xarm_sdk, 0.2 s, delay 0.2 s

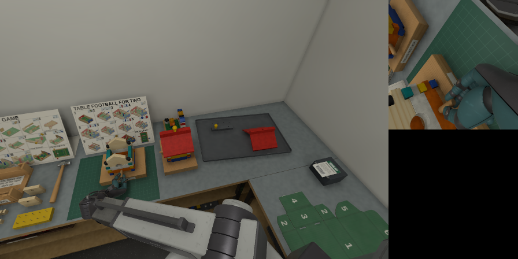R 622 160 71, 90 -42 -12, -30 -42 -86, 5, tips 15 37 122, 24 59 122, 6 57 122, -8 30 72, -18 31 65. Base. Head -36 46. Camera 19 125 912, 56 -40 -72, -58 -81 0
arm.set_servo_cartesian([622.0, 159.6, 70.6, -97.8, -30.2, -110.9])
arm.set_gripper_position(49)
arm.move_thumb(15.3, 37.4, 122.1)
arm.move_index(23.5, 59.1, 122.0)
arm.move_middle(6.4, 56.5, 122.4)
arm.move_ring(-8.5, 29.8, 72.3)
arm.move_little(-17.6, 31.2, 64.7)
base.move(0.0, 0.0, 0.0)
head.move(-35.6, 46.3)

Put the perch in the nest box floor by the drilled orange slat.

arm.set_servo_cartesian([626.1, 157.8, 70.3, -97.8, -30.2, -110.9])
arm.set_gripper_position(21)
arm.move_thumb(15.3, 38.9, 121.6)
arm.move_index(22.9, 57.3, 121.3)
arm.move_middle(6.4, 55.5, 122.0)
arm.move_ring(-8.8, 29.6, 71.5)
arm.move_little(-16.9, 31.9, 65.6)
base.move(0.0, 0.1, 0.0)
head.move(-35.5, 46.4)
